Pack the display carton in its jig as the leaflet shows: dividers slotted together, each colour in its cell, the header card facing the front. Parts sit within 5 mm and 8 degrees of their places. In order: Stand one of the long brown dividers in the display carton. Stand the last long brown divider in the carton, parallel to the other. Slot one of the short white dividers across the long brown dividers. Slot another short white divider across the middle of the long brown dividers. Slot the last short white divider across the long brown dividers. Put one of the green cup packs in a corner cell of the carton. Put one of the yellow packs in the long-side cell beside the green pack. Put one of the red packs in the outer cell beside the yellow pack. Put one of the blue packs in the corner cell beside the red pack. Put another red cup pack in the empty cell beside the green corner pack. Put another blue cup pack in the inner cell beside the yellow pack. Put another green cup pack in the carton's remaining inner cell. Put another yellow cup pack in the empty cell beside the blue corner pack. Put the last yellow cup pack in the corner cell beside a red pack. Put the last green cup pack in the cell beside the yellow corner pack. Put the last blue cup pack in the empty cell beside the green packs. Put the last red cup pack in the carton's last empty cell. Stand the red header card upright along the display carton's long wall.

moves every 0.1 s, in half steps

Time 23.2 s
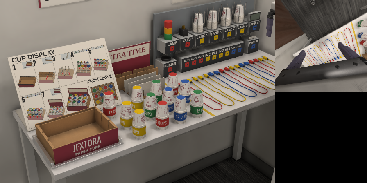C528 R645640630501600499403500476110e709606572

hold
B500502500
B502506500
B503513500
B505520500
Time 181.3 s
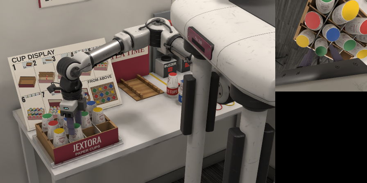C528 R445694549500600501525499597054e519625597

R515420513500500500510
R536418529
R556428546
R572448561
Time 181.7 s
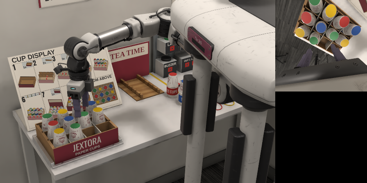C528 R453678555500600501525499597064e527617601

R580466567
R583482573
R585492574
R585500574
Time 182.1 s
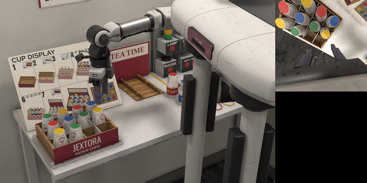C528 R470675569500600501525499597064e548614608

R583504573
R583506573500500500500e607518520
R583508573
R585510572
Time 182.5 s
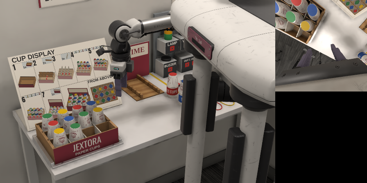C528 R487676584500600501525499597064e570617612

R585512572
R585510572
R585510572
R585510572
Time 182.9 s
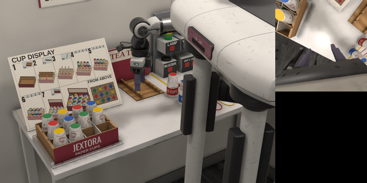C528 R505678598500600501525500597064e591620610

R586510570
R586510570
R586510570
R585510572
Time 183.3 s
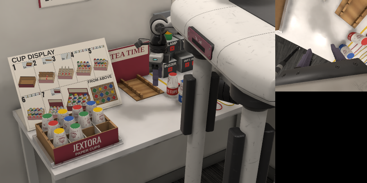C528 R522680612500600500525500597064e610624604

R586510570
R586510570e567524463
R586510570
R582510567
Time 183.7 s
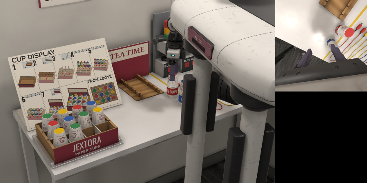C528 R538682624500600500525500597064e624628597

R576510560
R561506547
R541504533
R520502516
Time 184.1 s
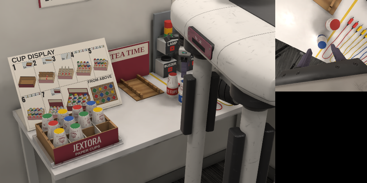C528 R551684634500600500525500597064e630630592

hold
R500500500
hold
hold
R500514500
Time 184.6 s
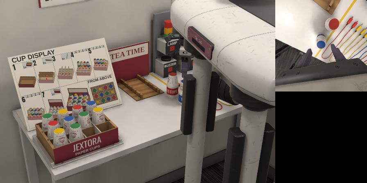C528 R551684634500600500525500597064e631630592

R500532500
R500554502
R500564502
R500560500
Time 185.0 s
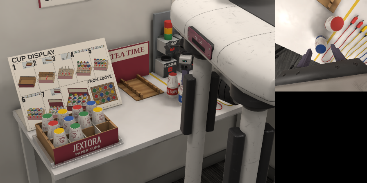C528 R551695634500600500525500597064e631634592

R500544500
R500524500
hold
hold
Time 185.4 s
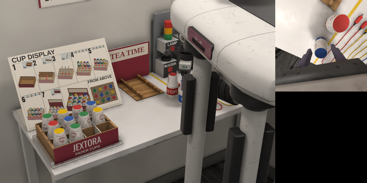C528 R551699634500600500525500597064e631637592

R500500500500500500475
hold
hold
hold
hold
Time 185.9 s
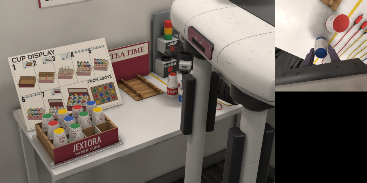C528 R552699634500600500525500597044e631637592

hold
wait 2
R498482499500500500496
R495464495
R484438483502500500500
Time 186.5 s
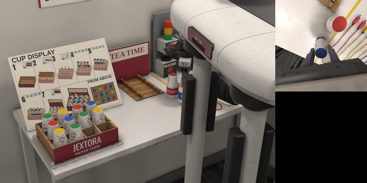C528 R551696634500600500525500597042e631636592

R470426468
R451426450
R439438434
R429452424500500500500e461472526
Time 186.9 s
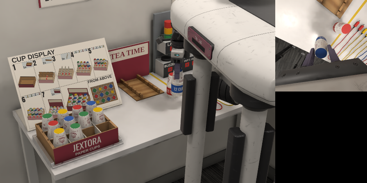C528 R540681623501600501525499597042e627627594

R425464419
R422476416
R422482416
R420488416
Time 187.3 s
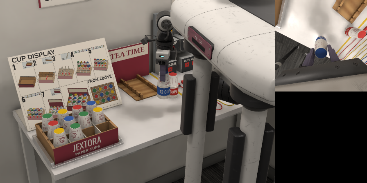C528 R525676607501600502525498597042e616622601

R420490416
R420492414
R420494416
R419496419
